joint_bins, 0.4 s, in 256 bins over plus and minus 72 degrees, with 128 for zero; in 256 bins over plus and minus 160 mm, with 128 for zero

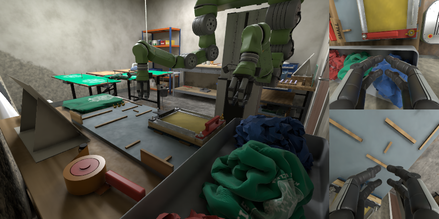R joints 20 -17 79 47 126 140 -109, 474 -340 119, 0 1 -100, -83 -56 -1, 12, tips 18 -14 147, 18 14 147, -18 14 147, -18 -13 146. L joints -6 -28 57 103 121 144 123, 456 163 176, 35 -1 -94, -93 9 -35, 3, tips 18 10 147, 18 -9 147, -18 -9 147, -18 9 147. Torso joints 747. Base. Camera 1073 334 356, -71 -62 -33, -65 76 -1

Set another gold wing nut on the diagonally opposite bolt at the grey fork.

151 158 108 115 132 122 140 24 128 128 128 128 128 128 128 128 128 128 128 128 110 123 138 114 112 144 127 7 128 128 128 128 128 128 128 128 128 128 128 128 128 128 128 128
